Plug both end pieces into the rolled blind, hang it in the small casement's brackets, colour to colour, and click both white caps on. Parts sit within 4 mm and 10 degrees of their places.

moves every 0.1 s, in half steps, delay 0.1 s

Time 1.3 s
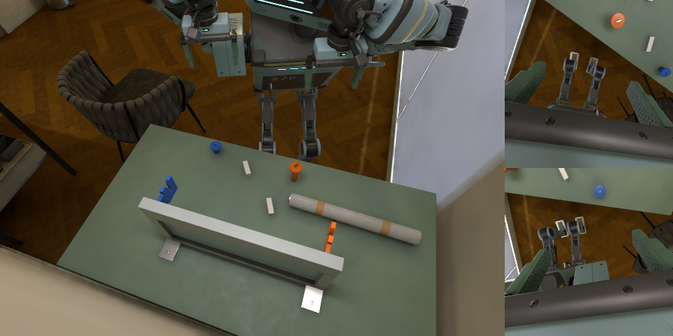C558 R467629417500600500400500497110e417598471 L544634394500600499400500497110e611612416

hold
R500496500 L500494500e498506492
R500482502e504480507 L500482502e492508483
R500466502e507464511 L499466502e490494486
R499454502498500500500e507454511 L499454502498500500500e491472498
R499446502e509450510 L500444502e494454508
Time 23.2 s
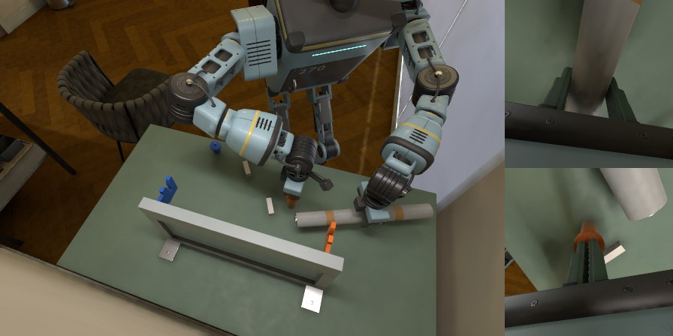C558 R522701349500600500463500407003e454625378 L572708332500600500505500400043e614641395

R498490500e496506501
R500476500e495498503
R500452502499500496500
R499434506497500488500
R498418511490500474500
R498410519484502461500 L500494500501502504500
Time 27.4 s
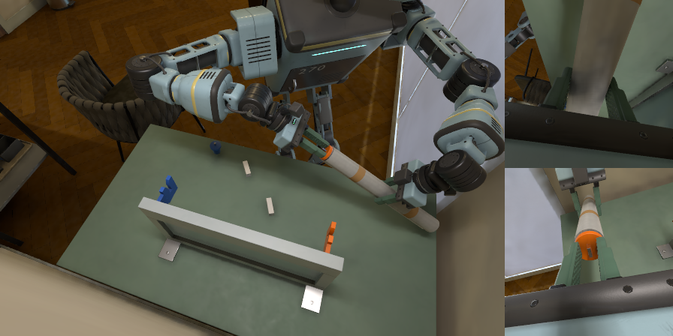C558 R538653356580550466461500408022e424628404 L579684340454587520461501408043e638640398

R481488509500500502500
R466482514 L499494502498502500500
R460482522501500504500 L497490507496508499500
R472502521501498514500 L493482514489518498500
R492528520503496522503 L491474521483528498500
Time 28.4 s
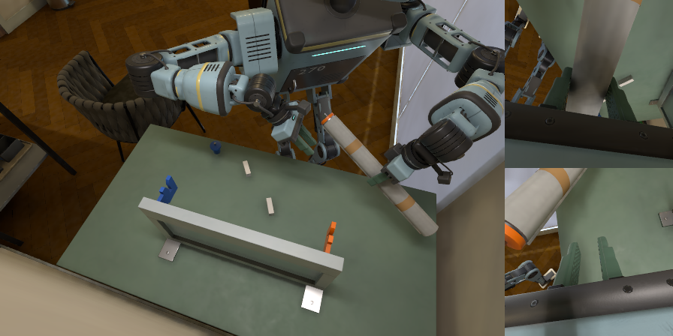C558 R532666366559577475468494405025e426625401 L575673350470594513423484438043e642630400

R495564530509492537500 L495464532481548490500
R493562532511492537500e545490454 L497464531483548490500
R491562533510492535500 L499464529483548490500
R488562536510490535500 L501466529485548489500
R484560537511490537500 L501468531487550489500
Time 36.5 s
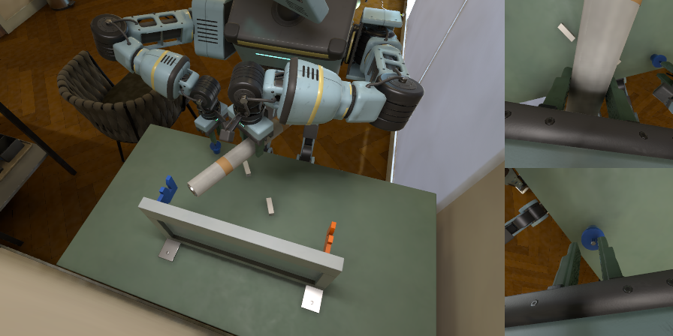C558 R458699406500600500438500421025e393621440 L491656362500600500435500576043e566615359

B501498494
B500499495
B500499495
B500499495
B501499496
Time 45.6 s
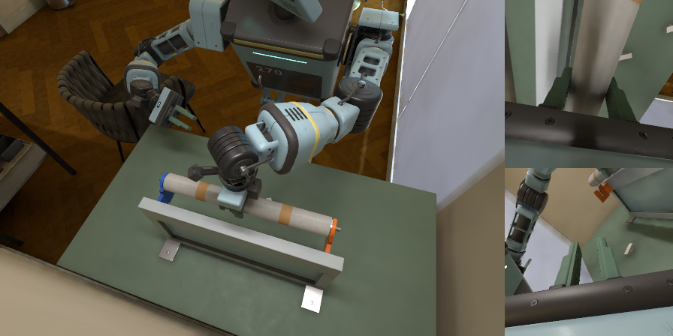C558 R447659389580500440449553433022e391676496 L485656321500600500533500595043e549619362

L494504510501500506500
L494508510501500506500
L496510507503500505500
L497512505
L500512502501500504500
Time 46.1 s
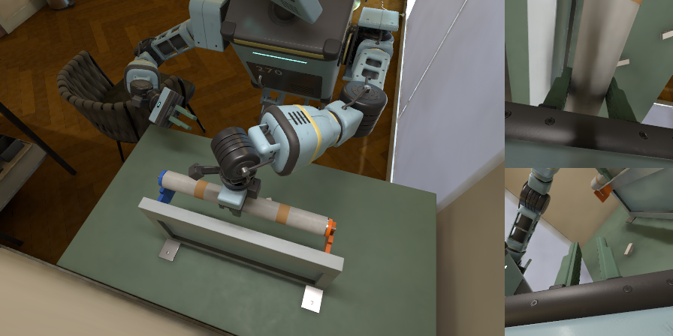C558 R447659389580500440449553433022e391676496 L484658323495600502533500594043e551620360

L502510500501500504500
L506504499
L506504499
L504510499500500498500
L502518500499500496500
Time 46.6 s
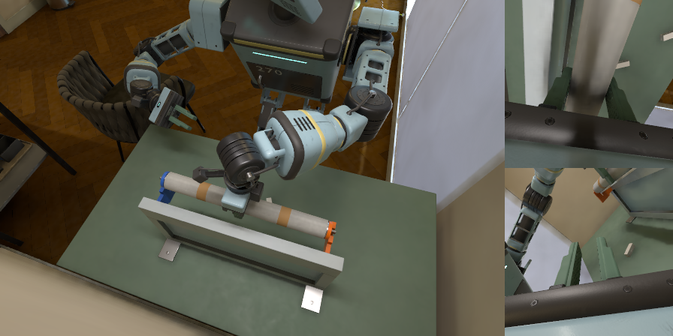C558 R447659389580500440449553433022e391676496 L485661323494600502533500594043e554623359

L502526500499500494500
L502530500
L500534500497500497500
L500534500497500495500e498506500
L500530500499500494500
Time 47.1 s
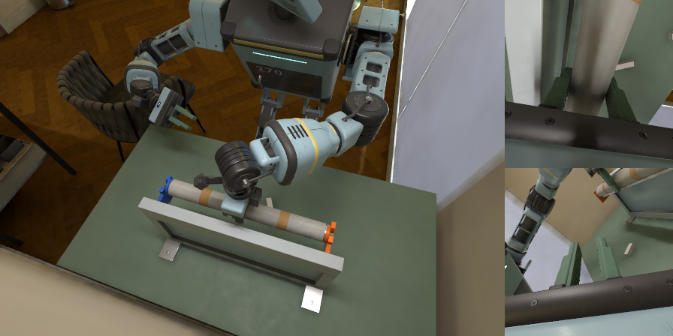C558 R447659389580500440449553433022e391676496 L485669322497600501533500594043e553626358

L499520502499500496500
L499514502
L500506500
L500504500500500498500
hold
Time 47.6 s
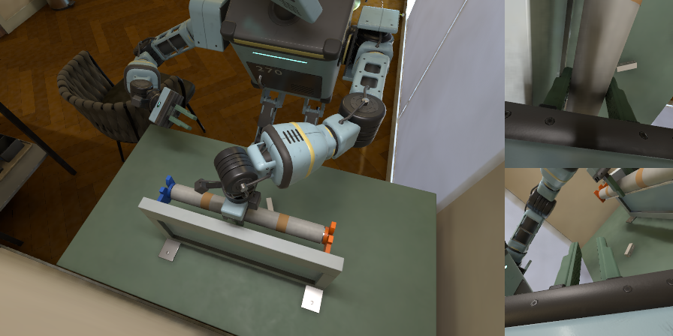C558 R447659389580500440449553433022e391676496 L485673323499600500533500594043e553627358

hold
L500498500500500500500
hold
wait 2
L500500500500500500512
hold
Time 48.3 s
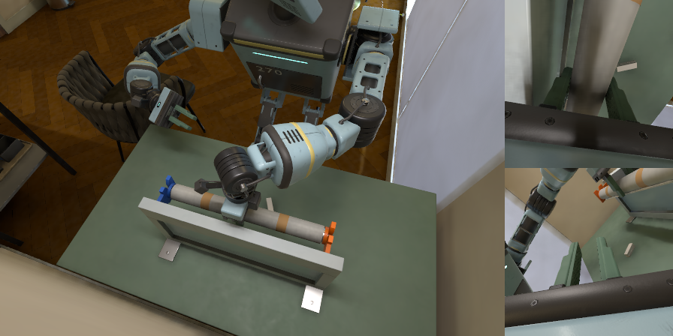C558 R447659389580500440449553433022e391676496 L485673322499600500533500594044e553627358

hold
hold
R500504498503500503512 L500498500
R496510493508502508500 L500488500500500498500
R494522485514502517500 L500472502
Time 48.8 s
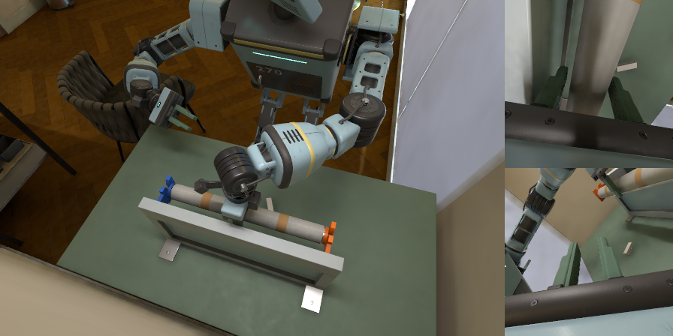C558 R447659388580503440448553433032e390675496 L485673322500600500533500594055e553627358

R494538477526500531500e475458465 L501448504500502500500
R500552473536498541500e479468445 L507438511500510500500
R508562473542500548500e487484427 L517448527500524500500
R518570479545502553500e495494411 L529472543498538500479
R532572486546504555500e502500397 L538500555498552500500
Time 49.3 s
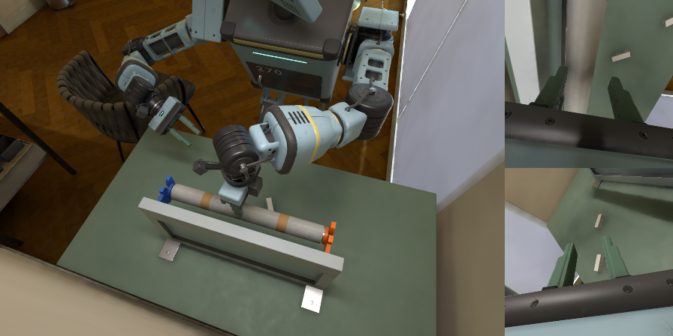C558 R448672382571546447430550449034e385668485 L487660327500600500544500590055e554621359

R544570494546504555500e513502382 L539530561498560500500
R558572501546504555500 L539562561500564500500
R569572506544504555500 L538588557498566500500
R584574515544506555500 L537620551498566499500e554556487
R591568521542506554500 L533634546498562499500
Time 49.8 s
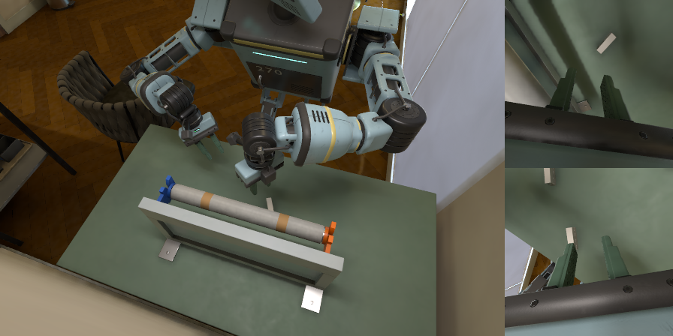C558 R463692382534590475409526469034e392669452 L497675342499600496586503551034e572627354

R590560526536504547500e591484365 L527636537500554498500
R578548525529504536500e577464393 L521618526500542500500
R549530517518502524500e554466432 L510576516500526500500
R525516510509500512500e529482466 L504538507500512500500
R510506506e510494489 L501514504500504500500
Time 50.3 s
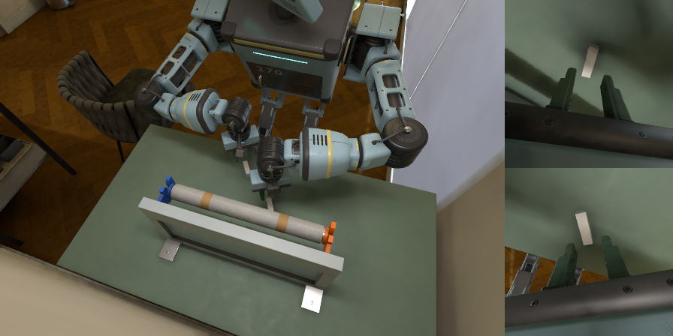C558 R483704387500600499403500475034e413665420 L503704349498600496599502515034e580642353

hold
hold
hold
R501508498 L500506498
R501518496502502500500 L501516494498502500500
R503536493 L502534491
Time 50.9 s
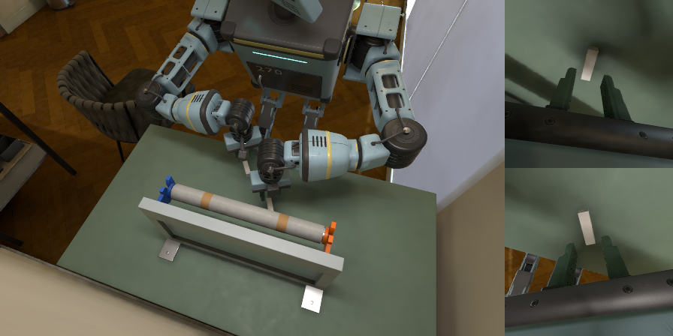C558 R483706387500600500403500476034e414664419 L503706349498600496599502514034e580643353

R506548492500502500500 L504548491
R505554495 L502556491
R501552498 L501552496
R500540498 L500540498
R500524500 L500524498
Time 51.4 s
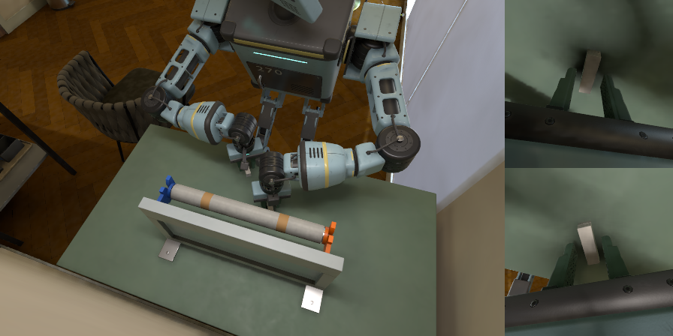C558 R484719385500600500403500477034e416671421 L503719347498600495599502513034e580651354

R500510500 L500510498
R500504500 L500504500
hold
R500500500500500500466 L500500500500500500466
hold
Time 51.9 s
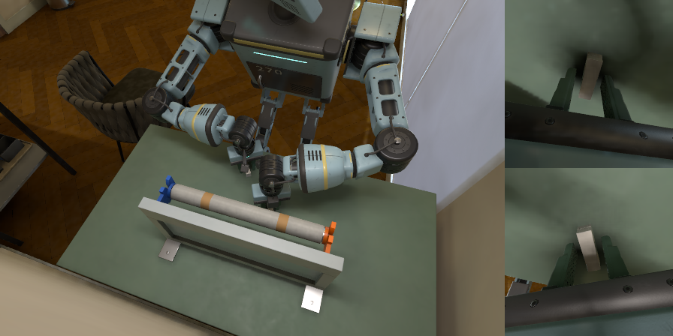C558 R484721385500600500403500477026e416672421 L503720347498600495599503513030e580652354

hold
hold
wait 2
R500488500 L500488502
R500474500 L502472501
R500458500 L503452497500496500500e503470495
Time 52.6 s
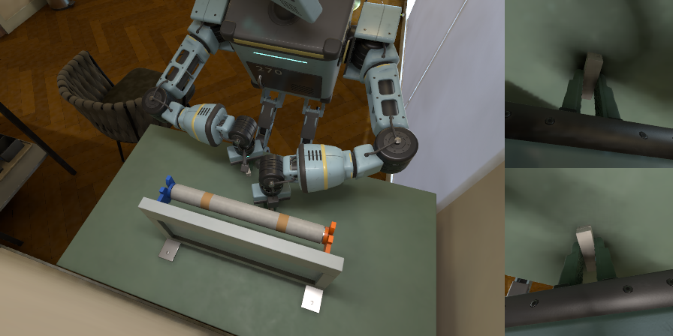C558 R484720385500600500403500477016e416672421 L503720347498600495599503513016e580651354

R500452500 L508434492500490500500e507460494
R500464500e498478490 L518422479502474500500
R502484500 L529416464502456501500
R502496500 L536410452502442501500
L541406449502436501500
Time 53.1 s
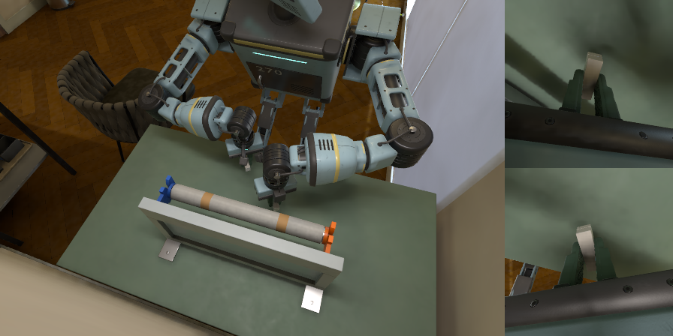C558 R484711385500600500403500477016e415667419 L507702343498600495595503531016e585642353

L541408449502432501500
R496494499 L541414449502430501500e526456504
R483474490500504500500 L539420450502430500500e520456506
R465446475500508500500e477450499 L538426452500430500500e515462505
R443412458500514500500e467420500 L536432454500430500500e514468505
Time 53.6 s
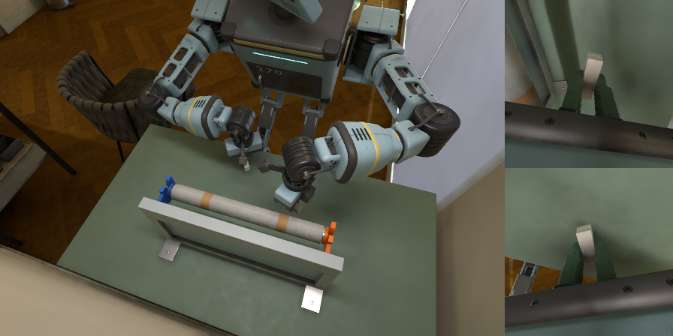C558 R482707384500600500402500479016e413662419 L519676328499600497552503585016e593629354

R423386444502520500500e462394503 L537440456502430501500e512472505
R413374436500522500500e465394508 L537444458502432501500e511474504
R411376435500522500500e474396512 L536450461500432500500e505476503
R413388436500524500500e486410511 L534456461500430500500e503478505
R415402438500524502500e496414509 L532462464500430500500e501478504
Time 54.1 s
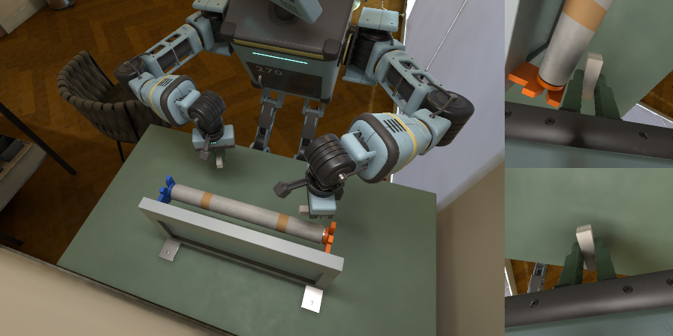C558 R461676369501600501400501497016e405635421 L529660317499600498490502599016e595622355

R420418441499524502500e505432503 L533472465502430500500
R423430442499524502500e510452498 L531476468500430500500
R427446443499522502500e515458494 L529482468500430500500e500494502
R432460446499522502500e520458491 L530488470500432500500e502498501
R437472449498522500500e523470486 L529494475502434500500e502496501
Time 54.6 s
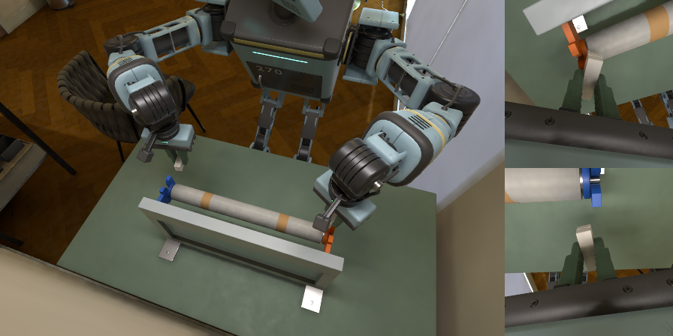C558 R442658355500600501401500516016e407623421 L537654309499600499436501577016e595619356

R444484454498522500500 L526498478500436500500e502494501
R456494463499516502500 L518502481500450498500
R469500474500512502500 L513504487500464498500
L507502494500482500500
R495502497 L504502499500494500500
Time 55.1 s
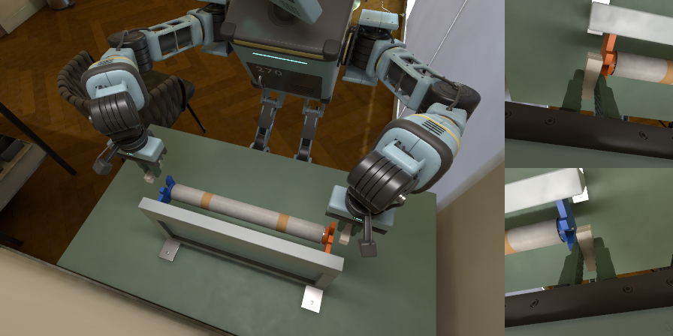C558 R429654344501600501405500533016e413619417 L543653303500600500407500536016e595618356

hold
hold
R505502497495500497500 L495500503501500504500
R513502495493500496500 L489500507500500508500
R521504493490500492500 L484504510499500515500
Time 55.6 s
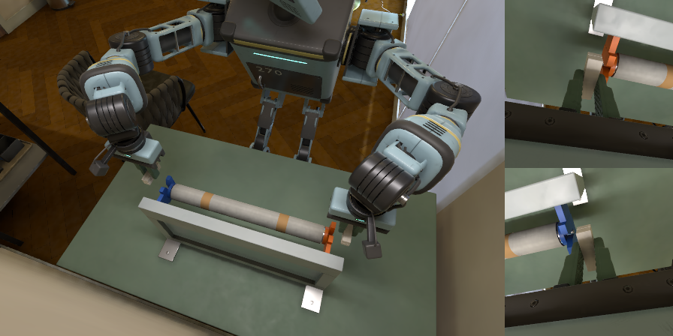C558 R429654343501600499406501533016e413619417 L543653304499600500406499533016e596619356

R526508490485500489500 L480508511498500519500
R524512488485498487500 L480512511498500517500
R520514491487498489500 L482512510499500515500
R511514495 L489512505
R504512499 L496514501499500504500
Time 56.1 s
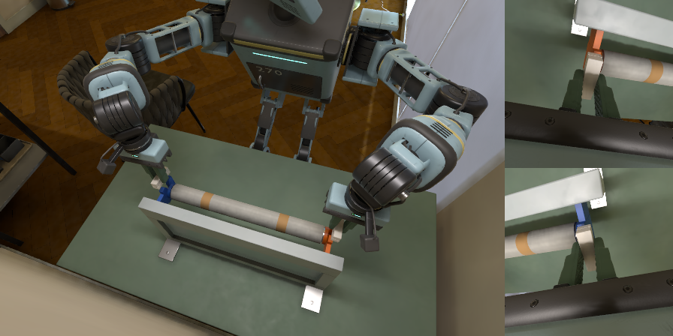C558 R435656341510599488406513532016e409623419 L538656306485599498407487533016e601622357

R502510500 L498510500
R502510500 L500508500
R505508497 L494504501
R509508496500500500500 L490506502
R508510492 L491508498500500498500
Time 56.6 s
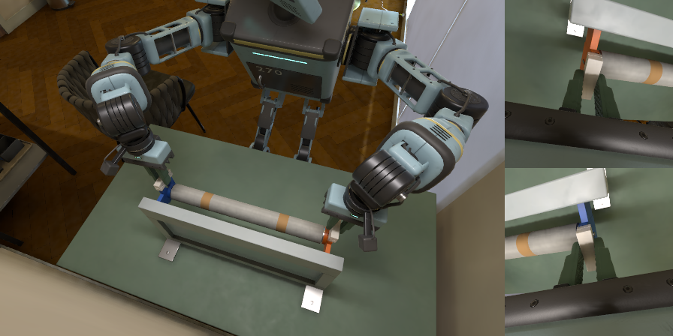C558 R435658341511599487406514532016e409624419 L537658307484599498407485533016e602624356

R504512489501500504500 L490506494501500496500
R502506489506502507500 L492504492502498489500
R500506490511502510500 L494504491501498485500
R496508493513500511500 L496504493503500485500
R495508497514500509500 L501506496505500485500
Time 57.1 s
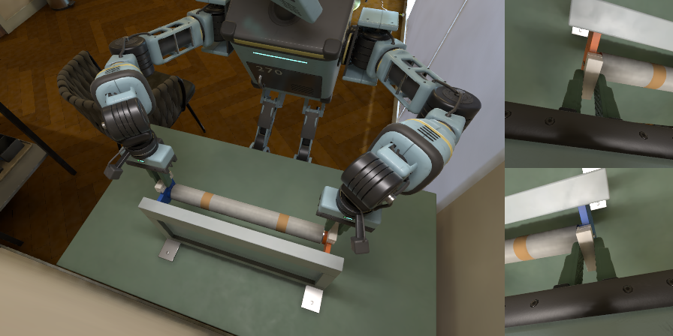C558 R436659340505600491406507533016e413623416 L537658306492600498406493532016e597623356

R498506499510500506500 L502506500504500491500
R500506500 L500506502503500495500
R500504500
R500504500500500500500 L498502500
hold
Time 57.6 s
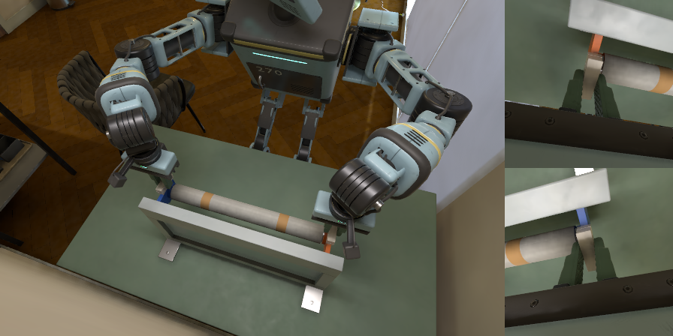C558 R436660340500600499405501533016e417623413 L537660306500600502405499532016e593622355

hold
R500500500 L500502500
hold
hold
hold
R500500500500500500510 L500502500500500500510
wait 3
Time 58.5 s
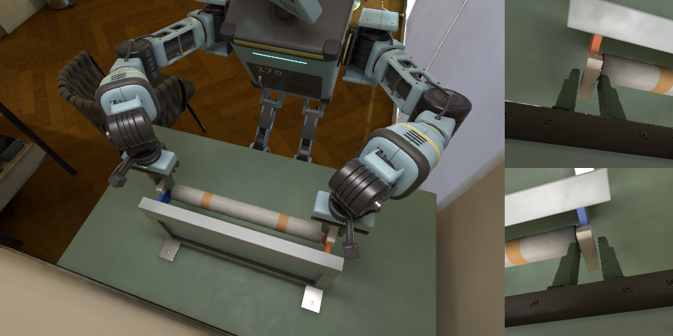C558 R436660340501600499405501533026e417623413 L536660306500600502405499532026e593622355

L500498500
R500490500 L500488500
R500476498 L500476500
R500474500 L500474500
R500482500 L500482502
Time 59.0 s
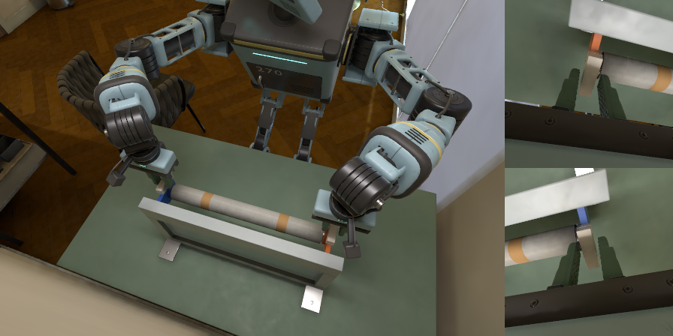C558 R436658339501600499406501533026e417622413 L536658306500600502405499532026e592621355

R500492500 L500492500
hold
R500500500
R500500500500500500474 L500500500500500500474
R500498500
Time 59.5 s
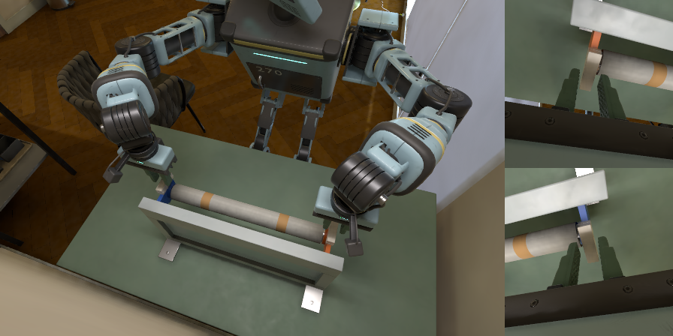C558 R436656340501600499405501533026e418620413 L537655306500600502405499532026e592620355

L500498500
hold
hold
R500502500 L500502500
R500504500 L500504500
R500510500 L500510500
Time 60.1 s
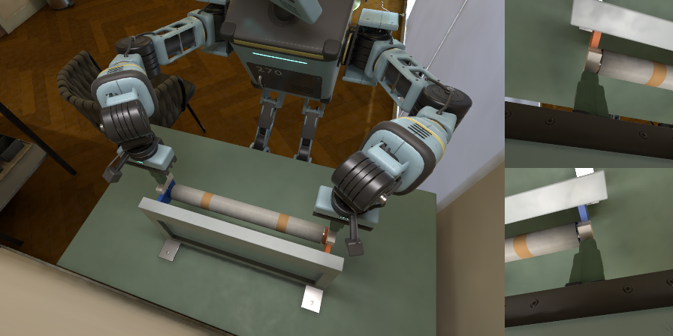C558 R436655340501600499405501533000e418620413 L536655306500600502405499532000e592620355

R500516500 L500518500
R500522500 L500522500
R500532500 L500530500
R500538498 L500538500
R500542498 L500544500
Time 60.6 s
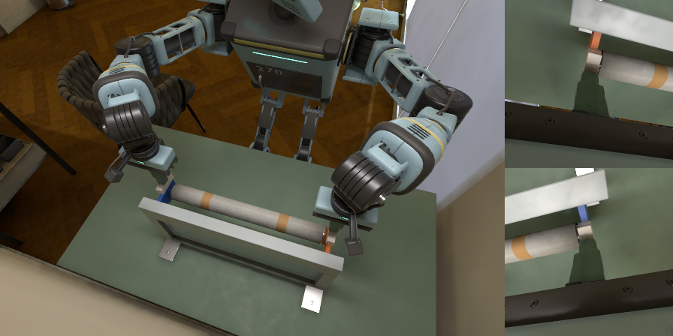C558 R436657340500600497406501533000e417621413 L536656306499600500405499532000e593621355

R500544498
hold
hold
R500532498 L500530498
R500516498 L500516498
R500486502 L500486502
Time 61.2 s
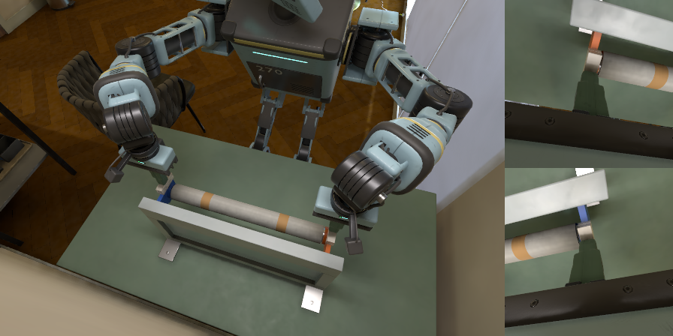C558 R436657340501600498405501533000e418622413 L537656306499600500405499532000e592621355

R504456509502500500532 L504456507504500499532e497474507
R515438538 L514438532e522460513
R526446566e464462539 L524444560e550460519
R530470581e450466551 L531466579e569476523
R532484583e453470552 L532482583e571490522
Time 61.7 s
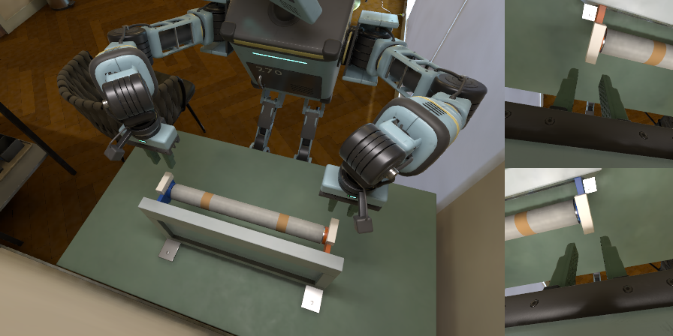C558 R439646349500600499405501532032e414616417 L540645315500600501405499532032e597615357

R523494562e468478538 L525492564
R513498538e483482525 L515496538
R506500515503500497500 L506500515
L501502504
hold
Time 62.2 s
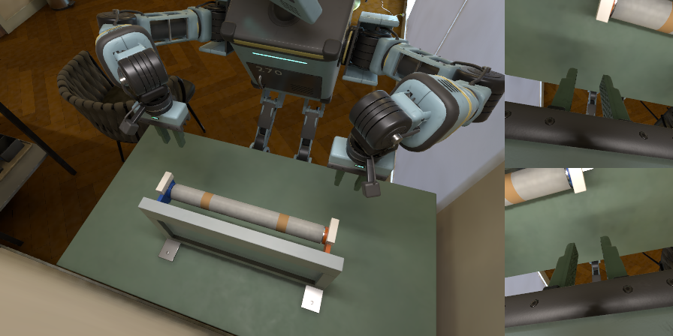C558 R444644361501600499405501532032e407610426 L545644327500600502405499532032e609613361

hold
hold
hold
hold
hold
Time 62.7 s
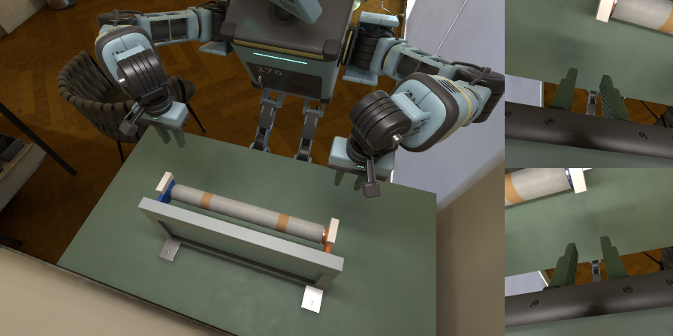C558 R444644361501600500405501532032e407610426 L545644327500600502405499532032e609613361

hold
hold
hold
hold
hold
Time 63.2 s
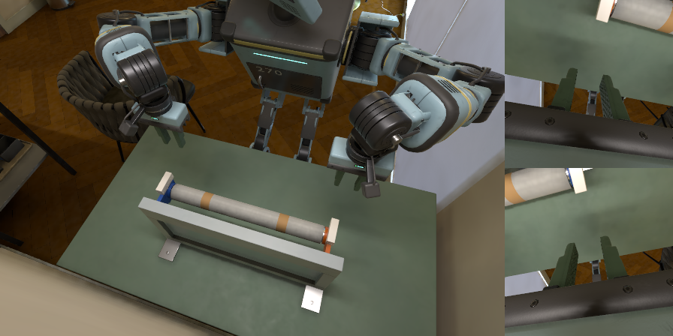C558 R444644361501600500405501532032e407611426 L545644327500600502405499532032e609613361

done
